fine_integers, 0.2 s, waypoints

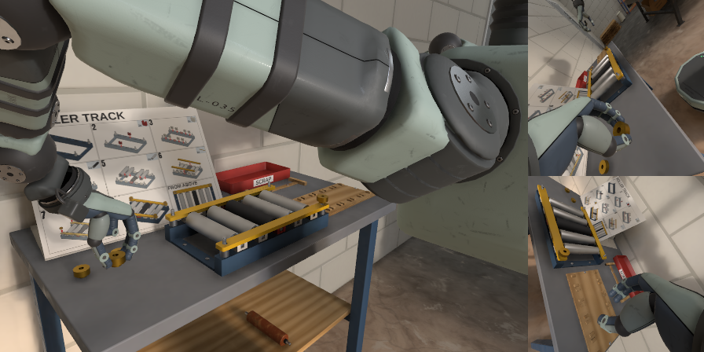R 401 -335 191, 0 1 -100, 91 42 0, 31, tips 13 18 104, 20 61 105, 6 61 105, -8 34 55. L 438 332 97, 0 0 -100, -25 97 0, 18, tips 13 -24 104, 20 -54 105, 5 -56 105, -8 -34 50. Base. Camera -49 521 375, 67 -69 -29, -71 -70 2
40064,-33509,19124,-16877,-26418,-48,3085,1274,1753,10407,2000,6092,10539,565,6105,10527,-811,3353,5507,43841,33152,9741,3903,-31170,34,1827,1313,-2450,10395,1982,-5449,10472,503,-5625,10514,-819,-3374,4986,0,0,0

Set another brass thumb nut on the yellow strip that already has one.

40093,-33555,19106,-16877,-26412,-56,3127,1287,1747,10405,2002,6081,10539,568,6100,10531,-813,3352,5517,43222,28250,11787,3484,-31124,16,330,1413,-4150,9795,1882,-4749,10272,503,-4625,10114,-819,-3474,4786,-3,-12,-1
